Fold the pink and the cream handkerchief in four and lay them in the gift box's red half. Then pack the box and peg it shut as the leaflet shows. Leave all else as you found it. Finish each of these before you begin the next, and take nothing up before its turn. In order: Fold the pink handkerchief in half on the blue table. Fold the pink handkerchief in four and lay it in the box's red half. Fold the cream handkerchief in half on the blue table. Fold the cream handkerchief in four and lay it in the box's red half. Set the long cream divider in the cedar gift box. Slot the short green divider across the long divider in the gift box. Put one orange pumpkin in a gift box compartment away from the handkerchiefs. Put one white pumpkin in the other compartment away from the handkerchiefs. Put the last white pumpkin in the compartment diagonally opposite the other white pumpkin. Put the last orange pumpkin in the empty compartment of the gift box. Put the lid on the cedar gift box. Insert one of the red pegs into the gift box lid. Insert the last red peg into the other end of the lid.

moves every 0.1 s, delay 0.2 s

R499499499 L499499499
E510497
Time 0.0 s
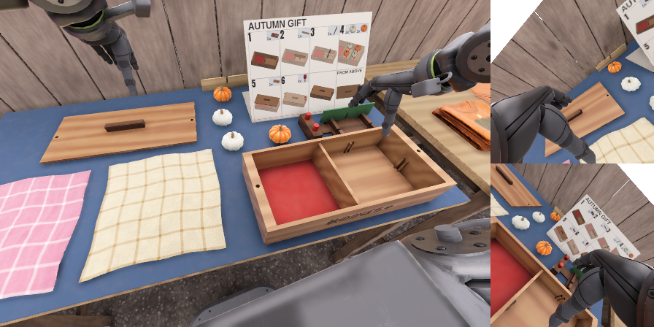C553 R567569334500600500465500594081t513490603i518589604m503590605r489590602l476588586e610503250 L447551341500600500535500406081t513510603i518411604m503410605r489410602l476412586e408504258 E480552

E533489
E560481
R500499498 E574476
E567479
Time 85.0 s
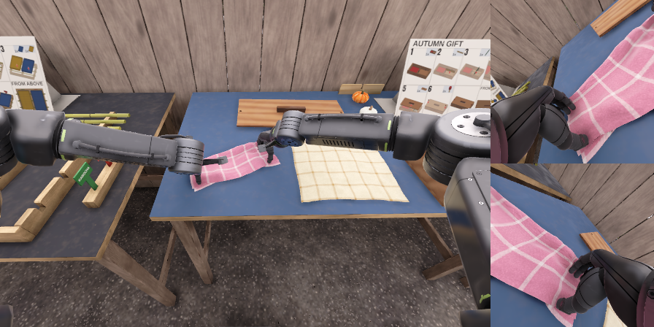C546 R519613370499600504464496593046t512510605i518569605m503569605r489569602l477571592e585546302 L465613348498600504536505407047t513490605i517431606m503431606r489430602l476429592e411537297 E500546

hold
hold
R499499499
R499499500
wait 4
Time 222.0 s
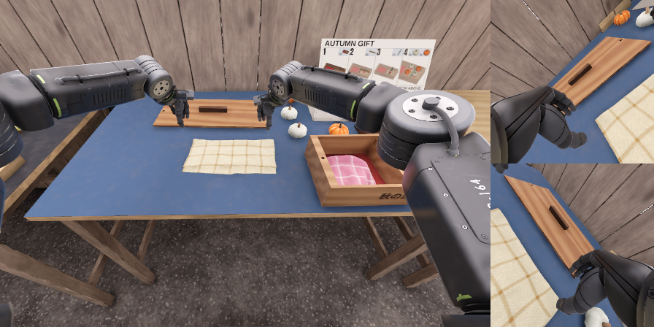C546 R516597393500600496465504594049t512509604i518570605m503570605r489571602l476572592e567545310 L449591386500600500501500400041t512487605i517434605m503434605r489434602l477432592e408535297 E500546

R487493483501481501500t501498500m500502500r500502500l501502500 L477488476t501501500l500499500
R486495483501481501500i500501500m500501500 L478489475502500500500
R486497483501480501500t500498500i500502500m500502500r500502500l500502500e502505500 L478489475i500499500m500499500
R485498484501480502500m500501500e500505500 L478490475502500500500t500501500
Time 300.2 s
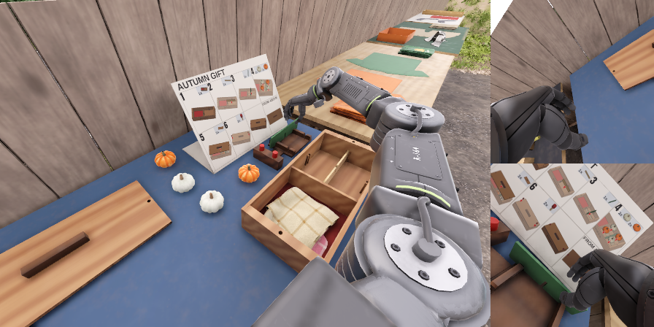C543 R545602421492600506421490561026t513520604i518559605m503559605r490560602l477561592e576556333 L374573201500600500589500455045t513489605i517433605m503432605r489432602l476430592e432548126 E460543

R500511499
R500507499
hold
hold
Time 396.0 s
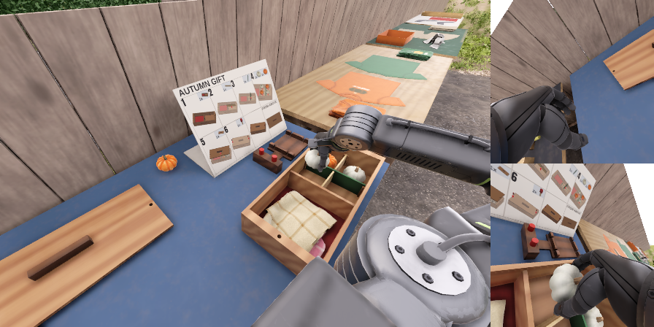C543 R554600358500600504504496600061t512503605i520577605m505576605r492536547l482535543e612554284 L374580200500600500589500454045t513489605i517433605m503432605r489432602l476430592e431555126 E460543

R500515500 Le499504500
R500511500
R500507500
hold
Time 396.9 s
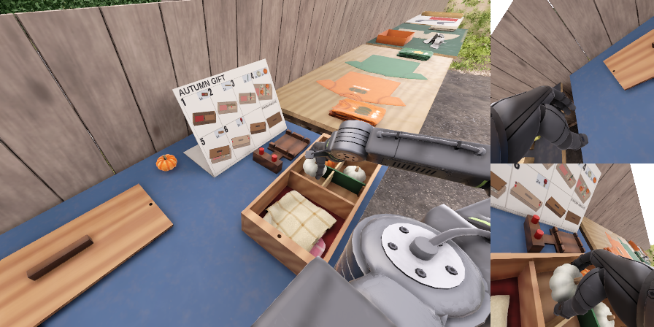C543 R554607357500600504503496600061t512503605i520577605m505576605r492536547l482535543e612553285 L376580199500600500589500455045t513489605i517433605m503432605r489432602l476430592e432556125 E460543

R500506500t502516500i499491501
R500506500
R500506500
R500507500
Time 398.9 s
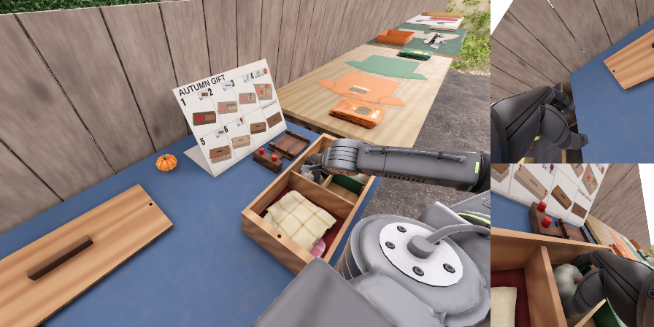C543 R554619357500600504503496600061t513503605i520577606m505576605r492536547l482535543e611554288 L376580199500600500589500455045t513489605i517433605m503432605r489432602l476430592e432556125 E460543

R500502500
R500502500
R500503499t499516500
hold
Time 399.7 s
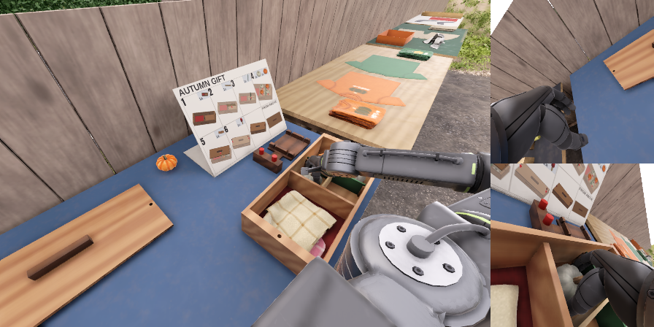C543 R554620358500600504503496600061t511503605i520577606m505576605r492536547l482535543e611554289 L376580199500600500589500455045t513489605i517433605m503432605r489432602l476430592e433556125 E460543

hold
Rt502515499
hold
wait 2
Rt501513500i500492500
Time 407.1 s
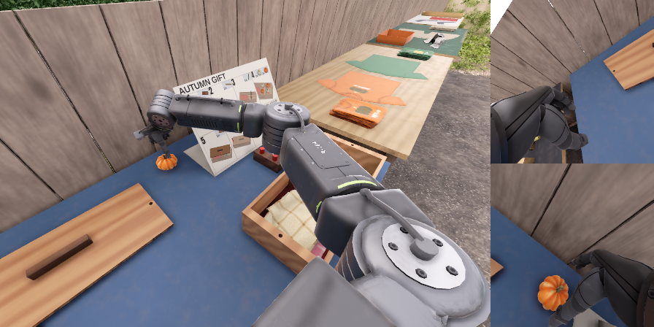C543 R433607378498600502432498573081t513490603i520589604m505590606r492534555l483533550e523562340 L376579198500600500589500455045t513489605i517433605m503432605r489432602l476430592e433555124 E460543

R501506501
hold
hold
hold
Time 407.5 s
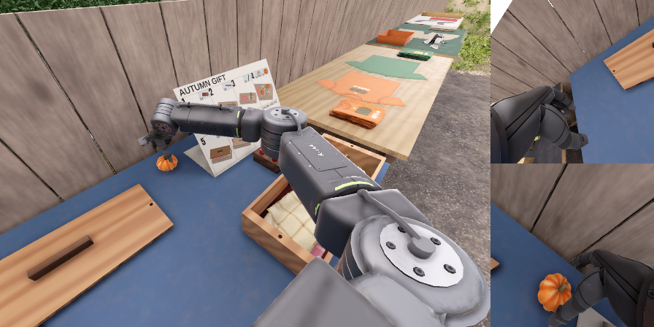C543 R432611379498600502432497573081t513490603i520589604m505590606r492534555l483533550e522564340 L376580198500600500589500455045t513489605i517433605m503432605r489432602l476430592e433556124 E460543

hold
hold
R502499500
R503499500
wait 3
R502501500
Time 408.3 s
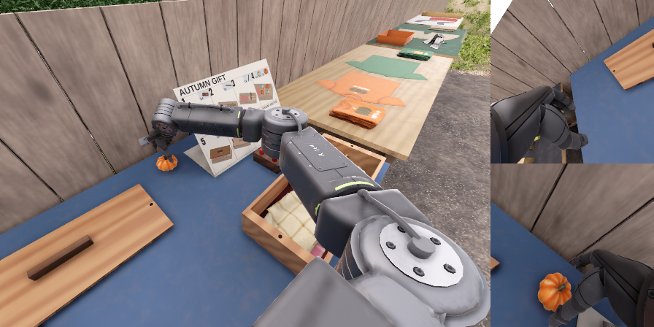C543 R433611379498600502432497573081t513490603i520589604m505590606r492534555l483533550e523564340 L376580198500600500589500455045t513489605i517433605m503432605r489432602l476430592e433556124 E460543

R502504499
R502507499
R502510499
R502512500
R502514500
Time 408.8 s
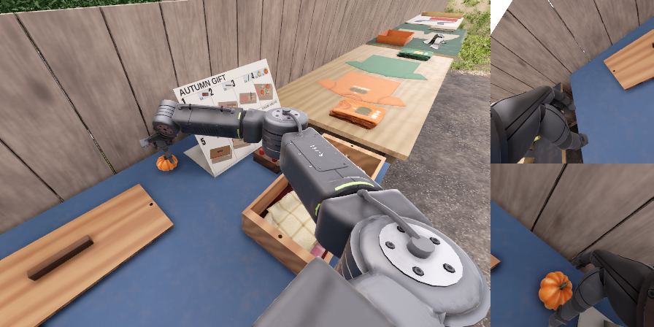C543 R433613379498600502432497573081t513490603i520589604m505590606r492534555l483533550e523566340 L376580198500600500589500455045t513489605i517433605m503432605r489432602l476430592e433556124 E460543

R502515500
R501514499
R501512499
R501510499
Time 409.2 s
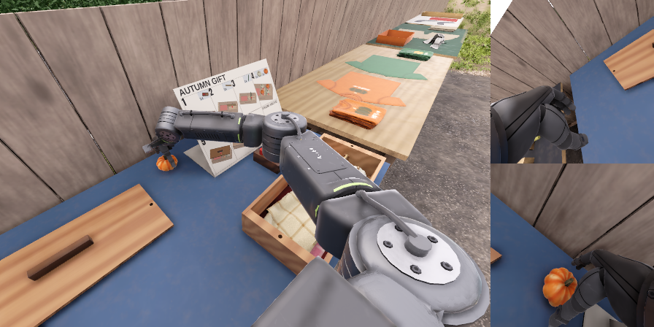C543 R433618379498600502432497573081t513490603i520589604m505590606r492534555l483533550e523568339 L376580198500600500589500455045t513489605i517433605m503432605r489432602l476430592e433556124 E460543

R501508500
R501505500
hold
hold
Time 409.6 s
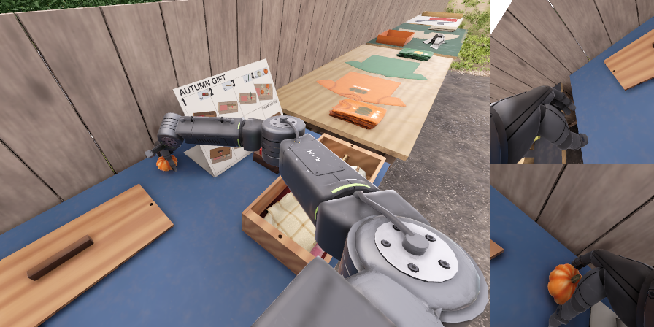C543 R433621379498600502432497573081t513490603i520589604m505590606r492534555l483533550e522570339 L376580198500600500589500455045t513489605i517433605m503432605r489432602l476430592e433556124 E460543

hold
Rt500503501i500498501m500497500
hold
Rt500505501i500498501
Ri500496501m500496500
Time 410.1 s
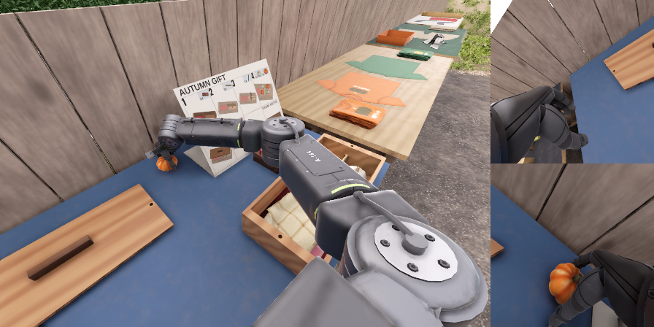C543 R433622379498600502432497573081t513491604i520587605m505588606r492534555l483533550e522570339 L376580198500600500589500455045t513489605i517433605m503432605r489432602l476430592e433556124 E460543

Rt500503501i500498501m500499500
Rt500508502i500496501m500496500r500500499l500500498
Rt500514502i499495500m500494500r500500497
Rt500515502i499495501m500493500l500500498
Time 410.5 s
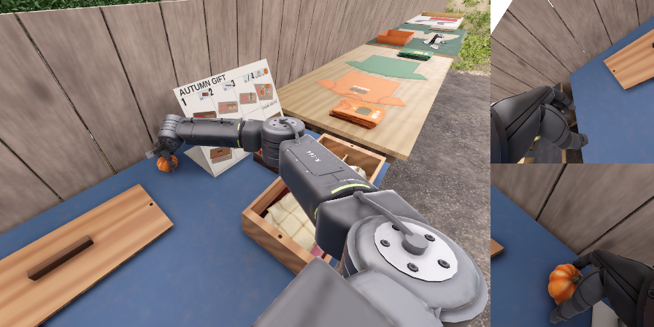C543 R433622379498600502432497573075t513496605i520582606m505585606r492534555l483533550e522570339 L376580198500600500589500455045t513489605i517433605m503432605r489432602l476430592e433556124 E460543

Rl500500498
Rt501510500i500495500m500497500r500500498
Ri500495500m500498500r500500498l500500498
Rt501510500i500495500r500500498
Rt501511500i500495500m500498500r500500498l501501498
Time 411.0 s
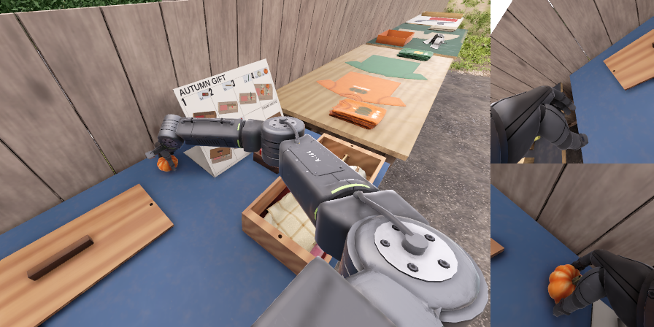C543 R433622379498600502432497573064t512502606i520580607m505578606r492534552l482533547e522570339 L376580198500600500589500455045t513489605i517433605m503432605r489432602l476430592e433556124 E460543

Ri500495500m500498500r500500498
Rt501512500i500495500r500500498l500500498
Ri500494499m500498500l500500498
hold
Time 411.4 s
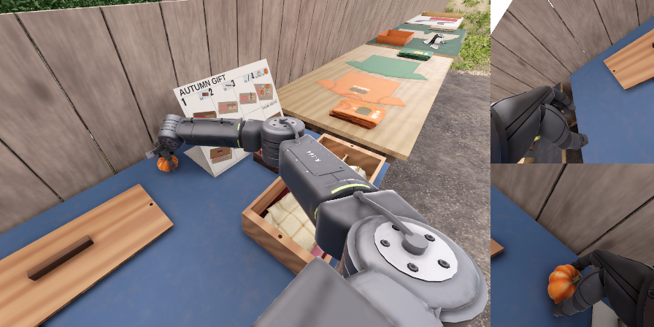C543 R433622379498600502432497573063t512502606i520579607m505577606r492534550l483534545e522570339 L376580198500600500589500455045t513489605i517433605m503432605r489432602l476430592e433556124 E460543

Rt501512500m500497500r499501499l500501499
Rt501512500i499494500m500495500
hold
Rt501512499i499492500m500494499r500501499
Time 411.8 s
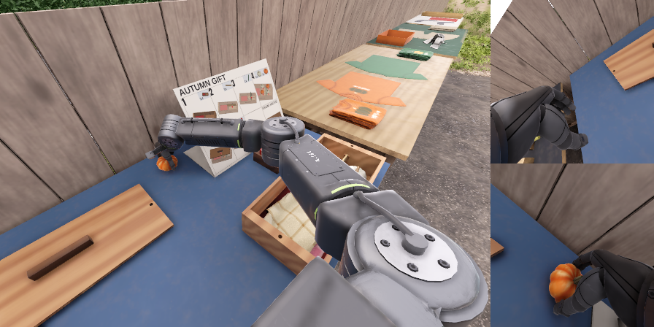C543 R433622379498600502432497573062t513504605i520578606m505578606r492534548l482534543e522570339 L376580198500600500589500455045t513489605i517433605m503432605r489432602l476430592e433556124 E460543

hold
hold
hold
hold
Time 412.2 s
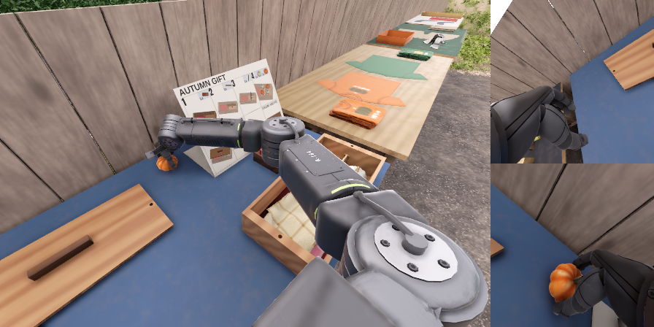C543 R433622379498600502432497573061t513503605i520577606m505577605r492535547l482535543e522570339 L376580198500600500589500455045t513489605i517433605m503432605r489432602l476430592e433556124 E460543

R501497500t500514500i500494500r500501499
R501494499
R501488499
R501482498
R502475497
R503471494
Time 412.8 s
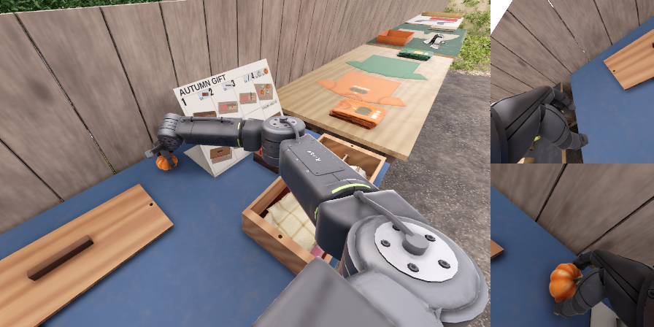C543 R433620379498600502432497573061t513504605i520578605m505577605r492536547l482535543e523569339 L376580198500600500589500455045t513489605i517433605m503432605r489432602l476430592e433556124 E460543

R505467489e507482504
R507465482
R514468474
R521472468
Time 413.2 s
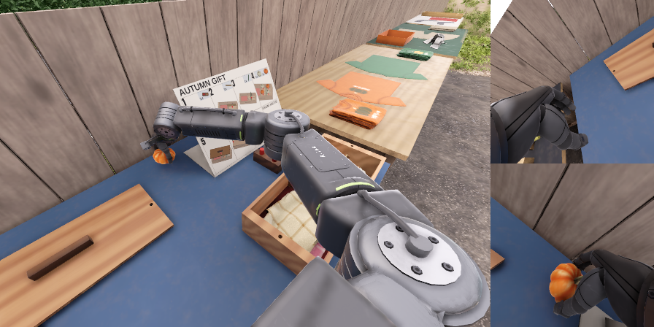C543 R434609376498600502432497573061t513504605i520578605m505577605r492536547l482535543e526563340 L376580198500600500589500455045t513489605i517433605m503432605r489432602l476430592e433556124 E460543

R529477464
R536481463
R542485464
R546488466
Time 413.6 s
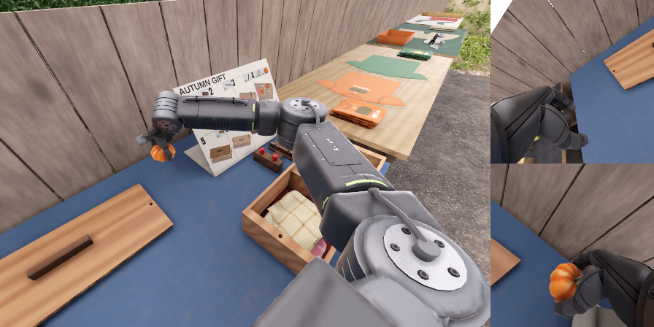C543 R441600365498600503432496573061t513504605i520578605m505577605r492536547l482535543e536559342 L376580198500600500589500455045t513489605i517433605m503432605r489432602l476430592e433556124 E460543

R550490471e547493496
R553491478499499500500
R556493486499496500500
R558493494499493499500
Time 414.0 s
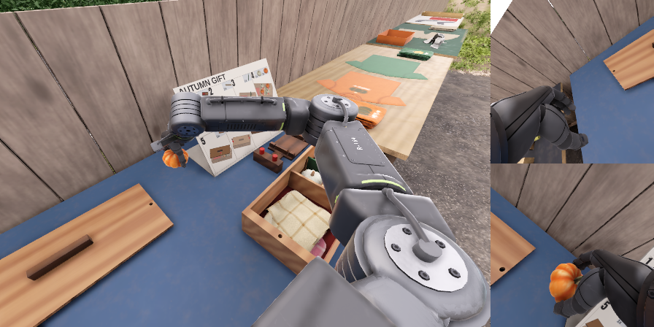C543 R457595354497600503432496573061t513504605i520578605m505577605r492536547l482535543e553557340 L376580198500600500589500455045t513489605i517433605m503432605r489432602l476430592e433555124 E460543

R559494502499490499500
R559495507499487499500
R558496512500485500500
R558497515500485500500t500513500i499493501
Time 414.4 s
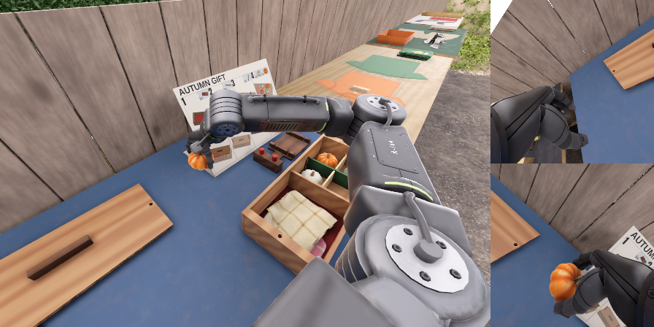C543 R477593352497600502426496567061t513504605i520578605m505577605r492536547l482535543e574557333 L376580198500600500589500455045t513489605i517433605m503432605r489432602l476430592e433555124 E460543

R557497517500485500500
R557496516500485500500
R557497514500485500500
R558497512500485500500
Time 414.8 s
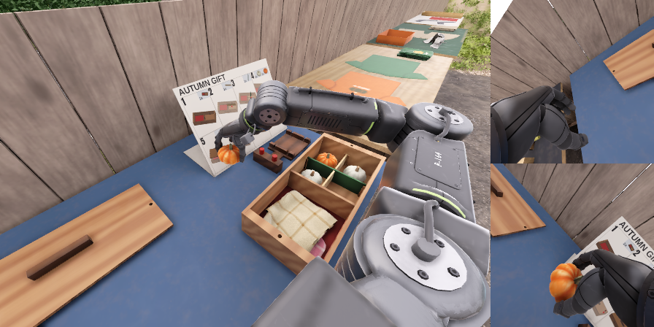C543 R496592357497600502414496552061t513504605i520578606m505577605r492536547l482535543e591556321 L376580199500600500589500455045t513489605i517433605m503432605r489432602l476430592e433555124 E460543

R558498508500485500500
R558497505500484500500
R558498499500484499500e521501470
R558498495500484499500e520503470
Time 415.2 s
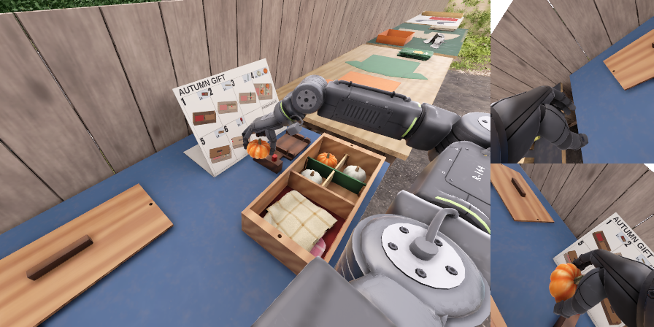C543 R517592361496600501407496535061t513504605i520578606m505577605r492536547l482535543e601554309 L376580199500600500589500455045t513489605i517433605m503432605r489432602l476430592e433555125 E460543

R557499489500484499500e517503470
R556499485500484500500e516503470
R554501482500485500500e514501469
R553501481500485499500e512492470
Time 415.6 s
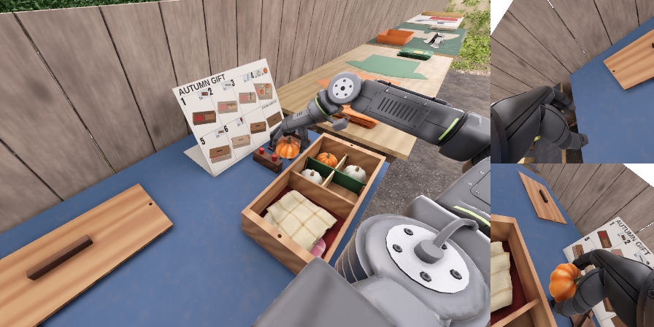C543 R537591359496600501402496517061t513504605i520578606m505577605r492536547l482535543e607555298 L376580199500600500589500455045t513489605i517433605m503432605r489432602l476430592e433555124 E460543

R550500479500485499500e509483474
R548499479499486499500e507479476
R543500478499487499500e505478478
R539501479499488499500e503476480
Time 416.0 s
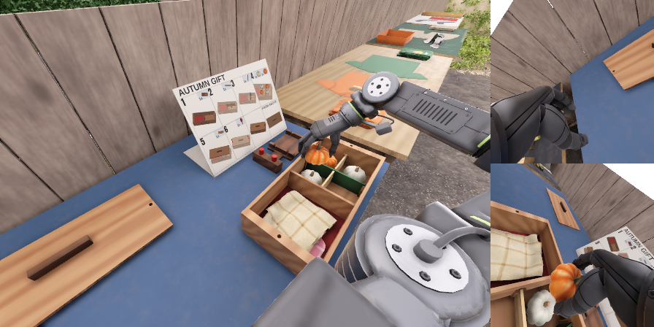C543 R555592353495600501400495499061t513504605i520578606m505577605r492536547l482535543e611551288 L376580199500600500589500455045t513489605i517433605m503432605r489432602l476430592e432555125 E460543

R534504480500491499500e502477480
R528508483500494499500e501479482
R521512487e500484487
R514514491e499489494
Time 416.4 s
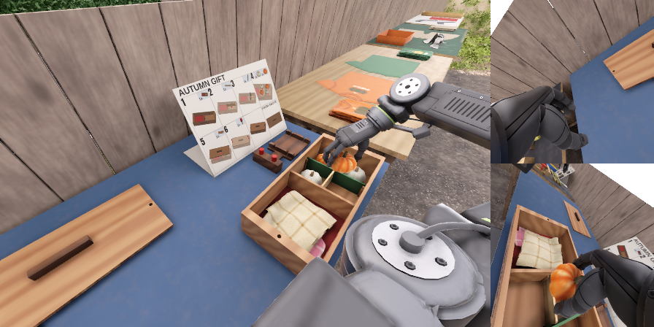C543 R568592346496600500401496487061t513504605i520578606m505577605r492536547l482535543e611543280 L374580200500600500589500454045t513489605i517433605m503432605r489432602l476430592e431555126 E460543

R507513495
R503509498
hold
R500501500
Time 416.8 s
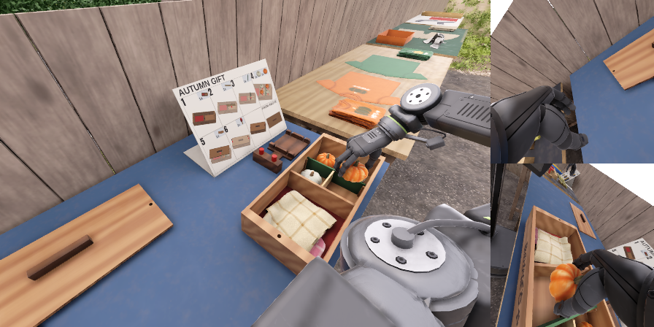C543 R573597343496600500401496485061t513504605i520578606m505577605r492536547l482535543e612541279 L376580199500600500589500455045t513489605i517433605m503432605r489432602l476430592e432556125 E460543

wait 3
R499500500
R498500500
hold
hold
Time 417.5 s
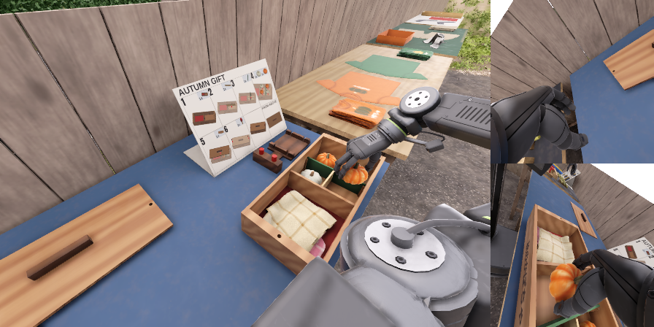C543 R573598342496600500401496485061t513504605i520578606m505577605r492536547l482535543e612541279 L376580199500600500589500455045t513489605i517433605m503432605r489432602l476430592e432556125 E460543

hold
R499503501
R499506502
R499510501
R499513500
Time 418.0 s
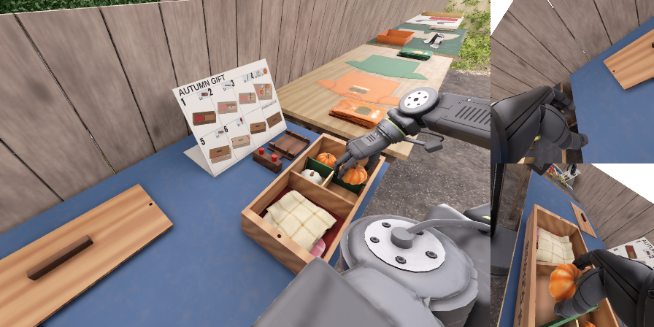C543 R573599343496600500401496485061t513504605i520578606m505577605r492536547l482535543e612541279 L376580199500600500589500455045t513489605i517433605m503432605r489432602l476430592e432556125 E460543

R499516500
R500516500
R500514500
R500512500
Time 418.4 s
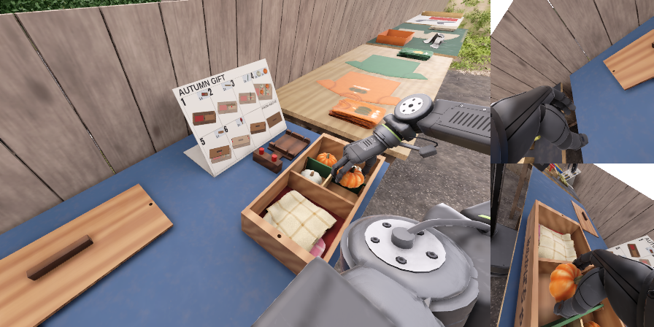C543 R573604343496600500401496485061t513504605i520578606m505577605r492536547l482535543e612543280 L376580199500600500589500455045t513489605i517433605m503432605r489432602l476430592e432556125 E460543

hold
hold
hold
hold
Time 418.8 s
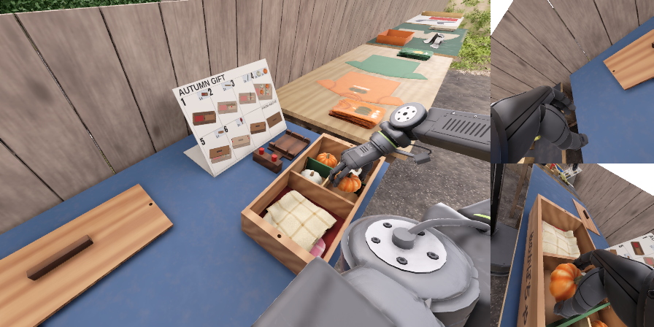C543 R573607343496600500401496485061t513504605i520578606m505577605r492536547l482535543e612543281 L375580199500600500589500455045t513489605i517433605m503432605r489432602l476430592e432556125 E460543

R500501500
R500504500
R499506500
R499506500
R499506499
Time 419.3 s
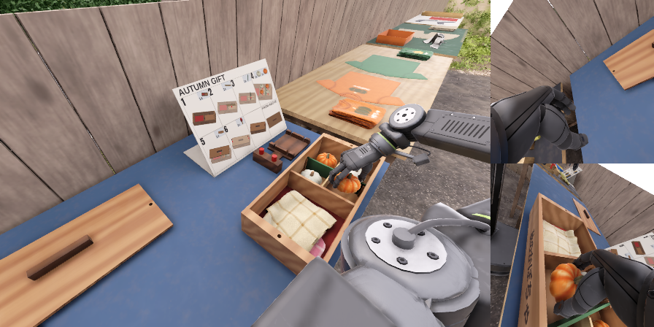C543 R573609343496600500401496485061t513504605i520578606m505577605r492536547l482535543e612544282 L376580199500600500589500455045t513489605i517433605m503432605r489432602l476430592e432556125 E460543

R500506499
R500506499
R500506500
R500507500
